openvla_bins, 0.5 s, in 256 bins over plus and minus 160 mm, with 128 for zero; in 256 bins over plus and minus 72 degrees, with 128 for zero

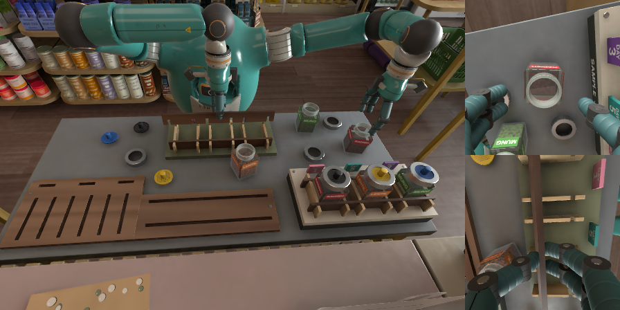R -37 -118 682, -3 68 73, -8 -73 67, 0, tips 0 -9 144, 12 8 146, -12 8 146. L 403 -107 712, -5 64 76, -16 75 -64, 82, tips 0 51 145, 12 -49 147, -12 -49 147. Base. Camera 595, 4 -63 -77

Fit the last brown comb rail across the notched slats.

128 124 183 129 127 129 0 128 127 129 128 127 127 128 127 128 128 128 128 128 128 128 167 128 128 128 128 128 128 128 128 128 128 128 128
